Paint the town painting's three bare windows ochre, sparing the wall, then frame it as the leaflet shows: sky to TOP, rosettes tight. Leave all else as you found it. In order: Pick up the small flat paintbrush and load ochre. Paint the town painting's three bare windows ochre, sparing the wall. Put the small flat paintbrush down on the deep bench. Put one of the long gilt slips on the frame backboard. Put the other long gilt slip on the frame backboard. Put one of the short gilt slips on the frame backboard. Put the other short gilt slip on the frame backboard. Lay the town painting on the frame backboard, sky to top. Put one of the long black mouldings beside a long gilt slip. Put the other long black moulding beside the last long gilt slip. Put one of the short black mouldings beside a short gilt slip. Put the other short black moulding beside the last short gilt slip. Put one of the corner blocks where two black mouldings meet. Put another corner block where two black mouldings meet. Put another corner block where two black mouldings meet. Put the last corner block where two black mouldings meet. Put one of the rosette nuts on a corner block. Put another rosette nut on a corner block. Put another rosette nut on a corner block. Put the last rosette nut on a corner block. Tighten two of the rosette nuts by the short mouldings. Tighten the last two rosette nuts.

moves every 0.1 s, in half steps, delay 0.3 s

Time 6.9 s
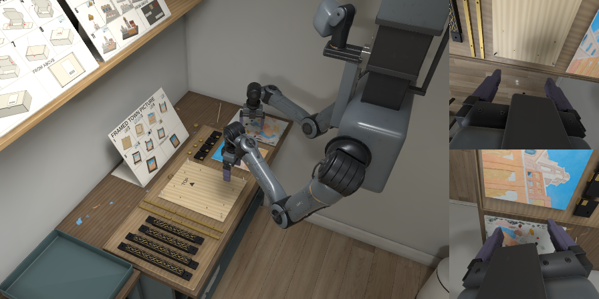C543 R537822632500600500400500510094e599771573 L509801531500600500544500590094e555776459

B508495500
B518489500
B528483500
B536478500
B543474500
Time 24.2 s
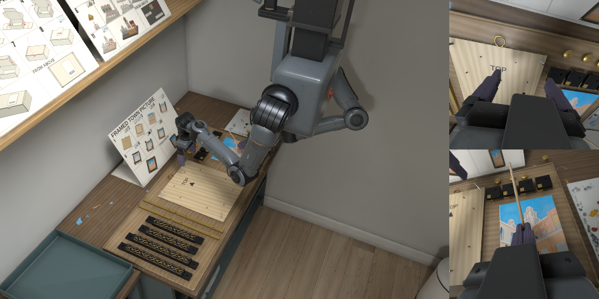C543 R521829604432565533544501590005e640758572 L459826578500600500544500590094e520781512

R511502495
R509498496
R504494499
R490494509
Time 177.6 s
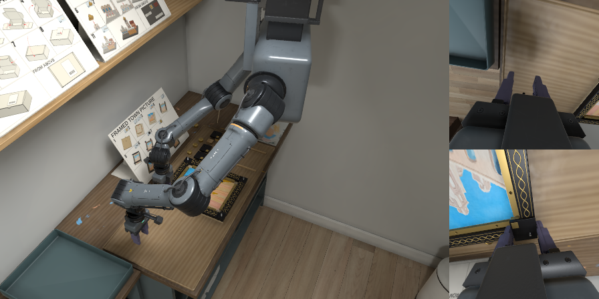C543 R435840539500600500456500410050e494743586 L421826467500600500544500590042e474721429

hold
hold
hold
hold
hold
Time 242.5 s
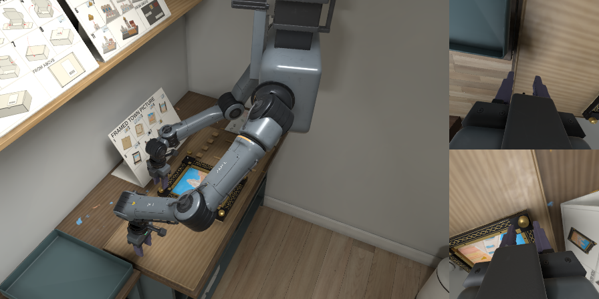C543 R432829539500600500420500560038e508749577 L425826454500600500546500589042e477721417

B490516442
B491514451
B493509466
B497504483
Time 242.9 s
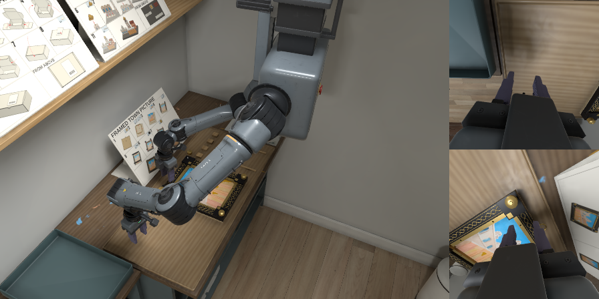C543 R439829551500600500431500573038e521749576 L418826469500600500560500580042e463721423

hold
hold
hold
hold
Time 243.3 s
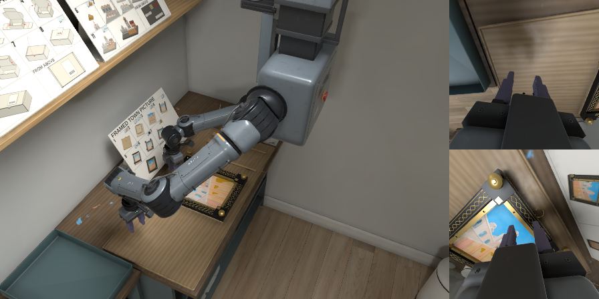C543 R445830559500600500440500580038e529749575 L415826480500600500569500573042e454721429

hold
hold
R507500527500508500508
R517498558500516500500
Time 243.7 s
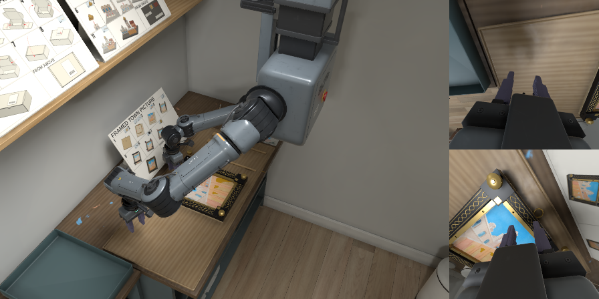C543 R445829559500600500440500580038e529749575 L414826480500600500569500573042e454721429

R526498584500522500500
R527498594500526500500
R528500600500528500500
R528498600500530500500
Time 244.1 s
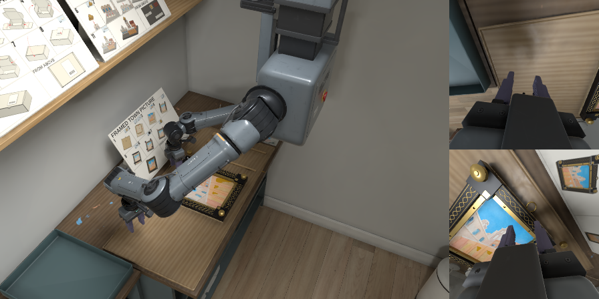C543 R447829568500600500446500584046e532751577 L414826480500600500569500573042e454721429

R528498600500530500500
R528500598500528500500
R527510594500526500500
R524524583502524499500
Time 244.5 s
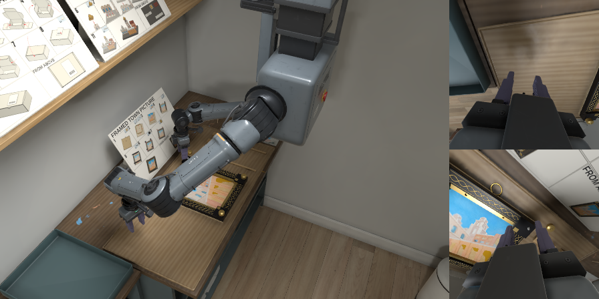C543 R453829590500600500467500594046e539754583 L414826480500600500569500573042e454721429

R513540548502514499500
R505548517
R501534502
hold
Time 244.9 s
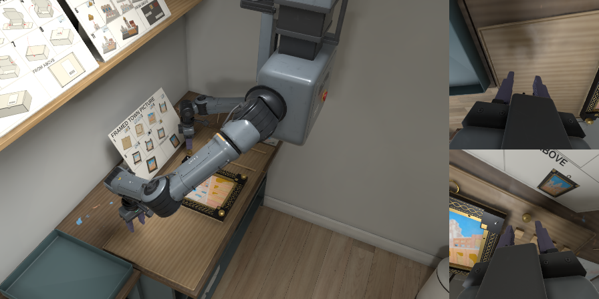C543 R459832609500600500485500599046e542754589 L415826480500600500569500573042e454721429

R500500500
hold
hold
hold
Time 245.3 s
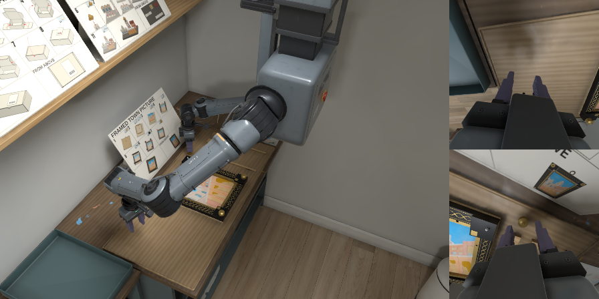C543 R459838610500600500485500599046e541753591 L414826480500600500569500573042e454721429

R498520499
R497538497
R499538498
R499528498
R500516500
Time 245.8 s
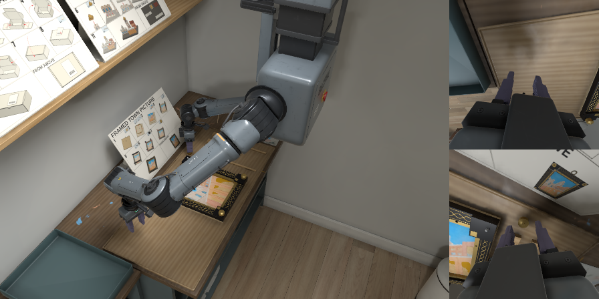C543 R459840610500600500485500599046e540753591 L414826480500600500569500573042e454721429

hold
hold
R500500500500500500460
R502500499500500500460
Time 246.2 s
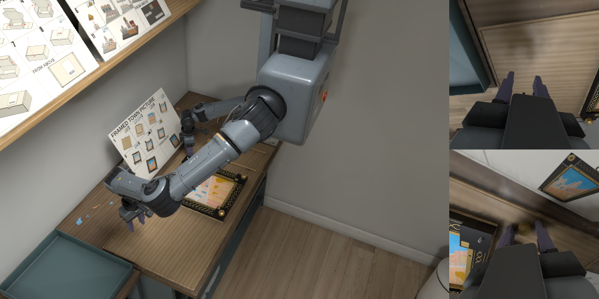C543 R459847609500600500485500599046e537751592 L414826480500600500569500573042e454721429

R500500500500500500460
hold
R498500501500500500460
R500500500500500500471
hold
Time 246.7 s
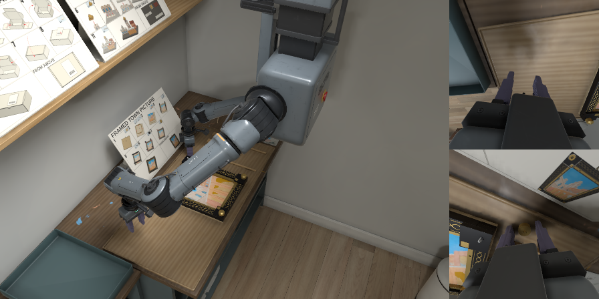C543 R459847609500600500485500599036e537751592 L414826480500600500569500573042e454721429

hold
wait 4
R500468500
R499436496
R500420484
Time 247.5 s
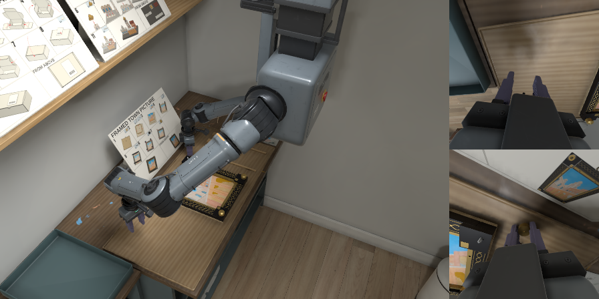C543 R459847609500600500485500599025e537751592 L414826480500600500569500573042e454721429

R499420463
R496448431
R494484408
R496522429
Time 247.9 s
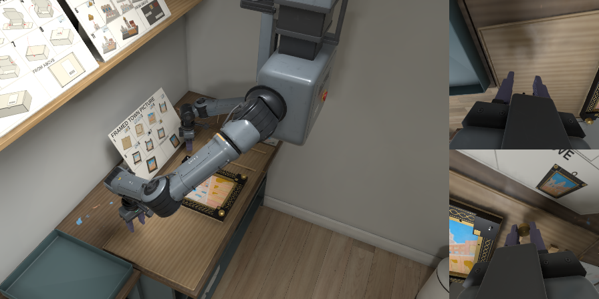C543 R459832607499600500485499599025e543755588 L414826480500600500569500573042e454721429

R497542466
R499530490
hold
hold
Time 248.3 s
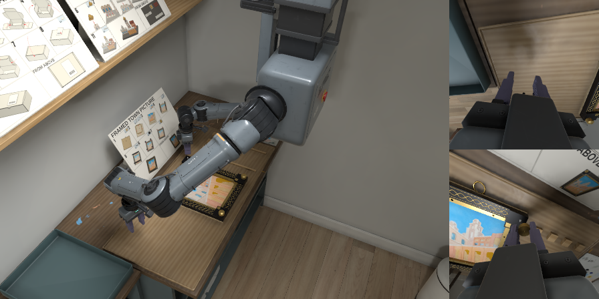C543 R458830592500600500485500599025e544756583 L414826479500600500569500573042e454721429

R500500500
hold
R501504502
R501506502
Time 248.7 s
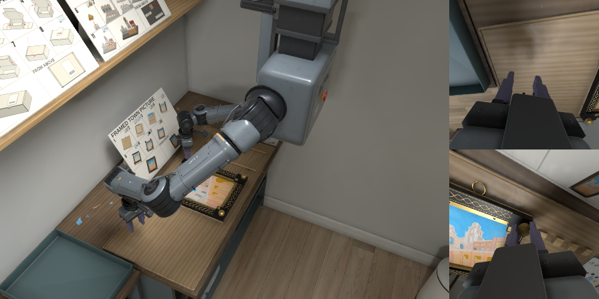C543 R458834591500600500485500599025e544756583 L414826480500600500569500573042e454721429

R499506502
R498506501
R500506500
R500506500
